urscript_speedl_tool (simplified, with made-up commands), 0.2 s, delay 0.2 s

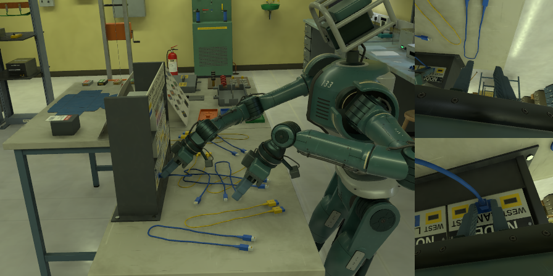R -166 643 1327, -71 70 0, 0 -1 -100, 25. L 65 556 1016, -56 82 15, -26 -1 -97, 37. Base. Camera 1615, -1 37 93, 100 3 0

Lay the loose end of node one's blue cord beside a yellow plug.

right: speedl(in_tool([-0.001, 0.003, -0.052, 0.00, 0.00, 0.00]), a=5)
right: rq_move(196)
left: speedl(in_tool([0.000, 0.000, 0.000, 0.00, 0.00, 0.00]), a=5)
left: rq_move(168)
set_base([0.000, 0.000, 0.00])
